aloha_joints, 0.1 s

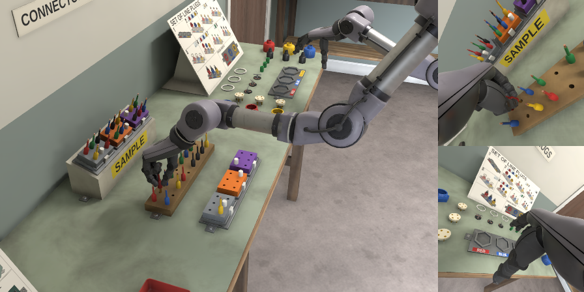R joints 0 -10 110 -11 -60 2, 514 -233 142, 23 0 -97, 97 -10 23, 96, tips 15 -12 123, 26 105 124, 5 106 125, -16 106 122, -40 102 103. L joints 20 22 65 3 -52 9, 567 519 60, -5 21 -98, -97 -26 0, 3, tips 15 -38 124, 21 -56 125, 5 -56 126, -11 -41 62, -27 -37 56. Torso joints 547. Base. Camera -78 1185 786, 47 -68 -56, -82 -57 0
[0.351, 0.375, 1.141, 0.048, -0.902, 0.151, 0.03, 0.015, -0.038, 0.124, 0.021, -0.056, 0.125, 0.005, -0.056, 0.126, -0.011, -0.041, 0.062, -0.027, -0.037, 0.056, 0.001, -0.179, 1.921, -0.197, -1.041, 0.040, 1.00, 0.015, -0.012, 0.123, 0.026, 0.105, 0.124, 0.005, 0.106, 0.125, -0.016, 0.106, 0.122, -0.040, 0.102, 0.103, 0.547, 0.000, 0.000, 0.000]

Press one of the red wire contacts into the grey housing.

[0.269, 0.404, 1.319, 0.014, -1.062, 0.301, 0.00, 0.018, -0.062, 0.113, 0.020, -0.044, 0.120, 0.005, -0.042, 0.119, -0.011, -0.041, 0.059, -0.027, -0.037, 0.054, 0.000, -0.178, 1.922, -0.197, -1.041, 0.040, 1.00, 0.015, -0.012, 0.123, 0.026, 0.105, 0.124, 0.005, 0.106, 0.125, -0.016, 0.106, 0.122, -0.040, 0.102, 0.103, 0.547, 0.000, 0.000, 0.000]
